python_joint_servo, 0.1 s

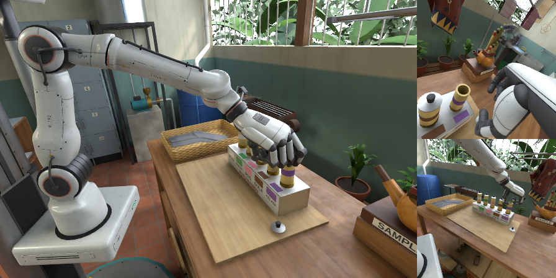R joints -6 6 108 -54 39 66, 695 5 206, 21 6 -98, 79 -59 13, 29, tips 23 31 155, 23 102 156, 9 62 105, -14 57 94, -30 55 84. Torso joints 434. Base. Camera 518 -566 568, -3 91 -42, 100 0 -7
arm.servo_j([-0.110, 0.104, 1.886, -0.938, 0.672, 1.159])
arm.gripper.move(0.029)
arm.move_thumb(0.023, 0.031, 0.155)
arm.move_index(0.023, 0.102, 0.156)
arm.move_middle(0.009, 0.062, 0.105)
arm.move_ring(-0.014, 0.057, 0.094)
arm.move_little(-0.030, 0.055, 0.084)
torso.move(0.434)
base.move(0.000, 0.000, 0.000)

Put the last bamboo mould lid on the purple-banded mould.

arm.servo_j([-0.126, 0.154, 1.880, -1.111, 0.833, 1.518])
arm.move_thumb(0.023, 0.032, 0.155)
arm.move_index(0.023, 0.101, 0.157)
arm.move_middle(0.009, 0.062, 0.106)
